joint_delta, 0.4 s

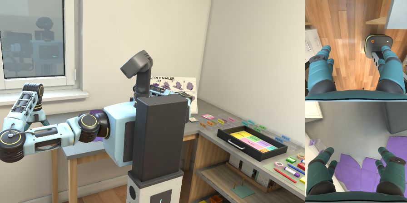R joints 81 48 -77 87 62 -84 -117, 613 -296 871, 38 -17 -91, -83 38 -42, 101, tips 19 -59 131, 19 58 131, -19 58 131, -19 -58 131. L joints -59 79 82 128 100 -111 120, 313 394 949, 0 0 -100, 0 -100 0, 112, tips 19 66 131, 19 -66 131, -19 -66 131, -19 66 131. Torso joints 582. Base. Camera -884 557 1542, 79 -52 -32, -52 -85 9

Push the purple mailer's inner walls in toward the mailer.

R500500500498501500498499t500500500i500500500m500501499r500500500 L498521492489500511508480t500487500i500512500m500513500r500488500 B500500500
